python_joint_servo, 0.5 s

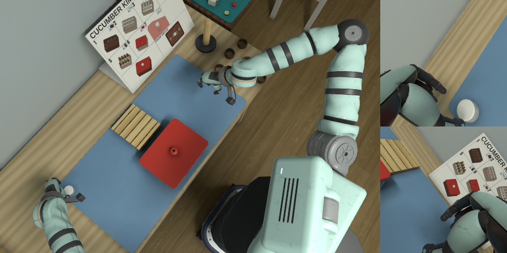R joints 132 86 -124 125 -125 50 -127, 515 -241 161, 0 0 -100, 98 18 0, 28, tips 13 11 104, 13 67 105, 6 37 62. L joints 92 62 -91 60 116 -44 11, 709 335 70, -1 0 -100, -97 26 0, 30, tips 13 -10 104, 12 -69 106, 6 -36 62. Torso joints 169. Base. Camera 300 165 1105, 18 -26 -95, -80 -60 1
right.servo_j([2.306, 1.496, -2.157, 2.183, -2.187, 0.880, -2.217])
right.gripper.move(0.028)
right.move_thumb(0.013, 0.011, 0.104)
right.move_index(0.013, 0.067, 0.105)
right.move_middle(0.006, 0.037, 0.062)
left.servo_j([1.598, 1.088, -1.580, 1.044, 2.018, -0.759, 0.193])
left.gripper.move(0.030)
left.move_thumb(0.013, -0.010, 0.104)
left.move_index(0.012, -0.069, 0.106)
left.move_middle(0.006, -0.036, 0.062)
torso.move(0.169)
base.move(0.000, 0.000, 0.000)

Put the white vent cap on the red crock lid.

right.servo_j([2.304, 1.494, -2.157, 2.183, -2.188, 0.879, -2.216])
right.move_thumb(0.013, 0.010, 0.104)
right.move_middle(0.006, 0.037, 0.061)
left.servo_j([1.573, 1.054, -1.618, 1.015, 2.018, -0.688, 0.160])
left.move_thumb(0.013, -0.009, 0.104)
left.move_index(0.013, -0.069, 0.105)
left.move_middle(0.006, -0.037, 0.062)
